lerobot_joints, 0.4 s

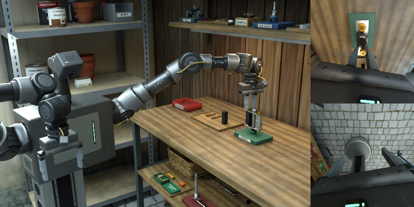R joints 138 29 -94 131 -74 44 -162, 352 -163 155, 0 0 -100, 0 -100 0, 110. L joints -37 138 -30 47 -44 77 -118, 405 778 152, 0 0 -100, -43 -90 0, 24. Torso joints 562. Base. Camera 1298 -551 679, -73 61 -30, 65 76 -4
{"right_j1.pos": 137.9, "right_j2.pos": 28.5, "right_j3.pos": -93.7, "right_j4.pos": 131.2, "right_j5.pos": -74.0, "right_j6.pos": 43.9, "right_j7.pos": -162.1, "right_grip.pos": 100, "left_j1.pos": -37.0, "left_j2.pos": 137.9, "left_j3.pos": -30.3, "left_j4.pos": 46.5, "left_j5.pos": -43.8, "left_j6.pos": 76.8, "left_j7.pos": -118.3, "left_grip.pos": 21, "t1.pos": 561.8, "forward.pos": 0.0, "left.pos": 0.0, "turn_left.pos": 0.0}

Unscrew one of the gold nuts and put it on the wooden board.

{"right_j1.pos": 138.0, "right_j2.pos": 28.4, "right_j3.pos": -93.7, "right_j4.pos": 131.1, "right_j5.pos": -74.1, "right_j6.pos": 44.0, "right_j7.pos": -162.2, "right_grip.pos": 100, "left_j1.pos": -35.4, "left_j2.pos": 138.5, "left_j3.pos": -32.5, "left_j4.pos": 49.0, "left_j5.pos": -37.3, "left_j6.pos": 76.3, "left_j7.pos": -130.2, "left_grip.pos": 0, "t1.pos": 561.1, "forward.pos": -0.1, "left.pos": 0.0, "turn_left.pos": 0.0}
